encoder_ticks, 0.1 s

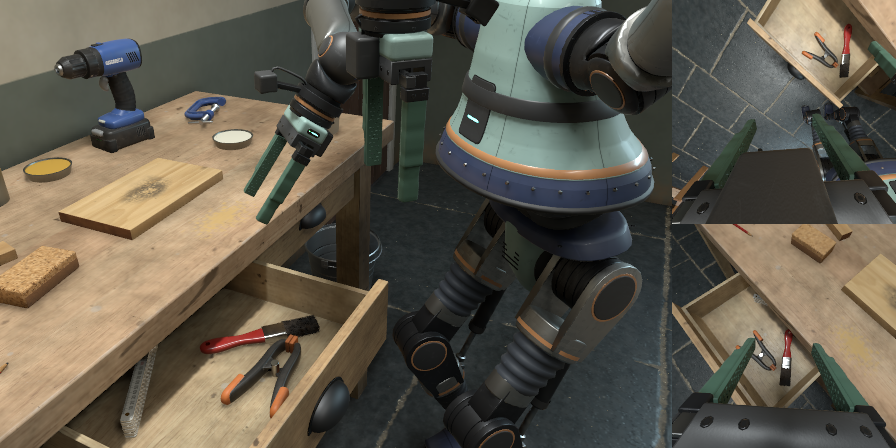R joints 101 -7 -101 75 -111 77 87, 535 96 270, 57 0 -82, 0 -100 0, 80. L joints -33 132 41 87 125 -92 24, 442 339 405, 0 0 -100, 0 -100 0, 80. Torso joints 340. Camera 658 835 644, -27 -83 -49, -95 31 -1
3198,1973,896,2905,783,2919,3034,80,1677,3555,2515,3042,3465,1006,2323,80,340

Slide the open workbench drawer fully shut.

3210,1981,906,2908,794,2928,3023,80,1676,3555,2515,3042,3465,1006,2323,80,340
